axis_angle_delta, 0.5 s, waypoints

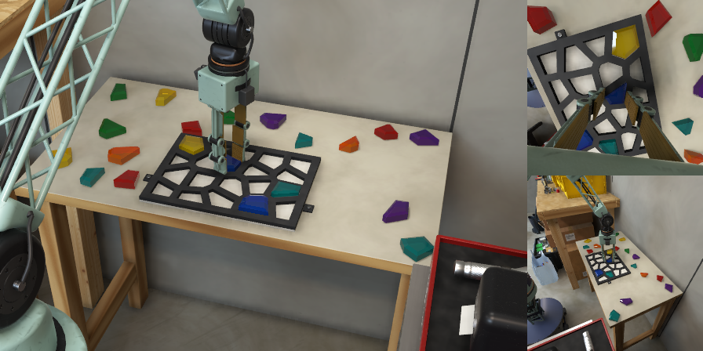R 783 -130 892, 0 0 -100, 92 -39 0, 53. Camera -609 -572 1935, 77 20 -60, 27 -96 2

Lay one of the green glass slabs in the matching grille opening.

position: 0.7 0.3 2.8; rotation: 0.00 -0.04 1.00 1.7
